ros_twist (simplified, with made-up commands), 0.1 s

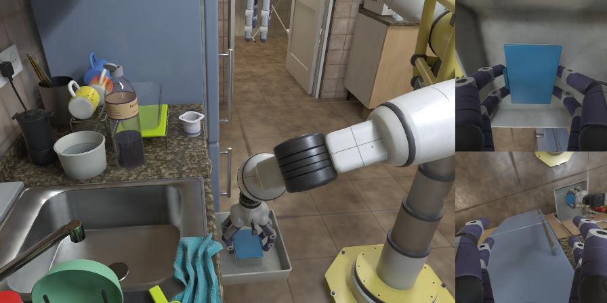R 748 -216 1159, 0 0 -100, -13 99 0, 202, tips 29 -117 235, 29 116 235, -29 116 235, -29 -116 235. L 658 234 405, 3 -6 -100, 92 39 1, 118, tips 29 68 234, 29 -75 235, -29 -65 234, -29 67 234. Camera 453 1229 1492, 24 -81 -53, -96 -28 1

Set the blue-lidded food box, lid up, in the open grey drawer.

right_twist: {linear: {x: 0.000, y: 0.000, z: 0.000}, angular: {x: 0.00, y: 0.00, z: 0.00}}
right_gripper: {position: 0.202}
right_thumb: {thumb_x: 0.000, thumb_y: 0.000, thumb_z: 0.000}
right_index: {index_x: 0.000, index_y: 0.000, index_z: 0.000}
right_middle: {middle_x: 0.000, middle_y: 0.000, middle_z: 0.000}
right_ring: {ring_x: 0.000, ring_y: 0.000, ring_z: 0.000}
left_twist: {linear: {x: 0.000, y: 0.000, z: 0.000}, angular: {x: 0.00, y: 0.00, z: 0.00}}
left_gripper: {position: 0.141}
left_thumb: {thumb_x: 0.000, thumb_y: -0.011, thumb_z: 0.000}
left_index: {index_x: 0.000, index_y: 0.036, index_z: 0.000}
left_middle: {middle_x: 0.000, middle_y: 0.024, middle_z: 0.000}
left_ring: {ring_x: 0.000, ring_y: -0.024, ring_z: 0.000}
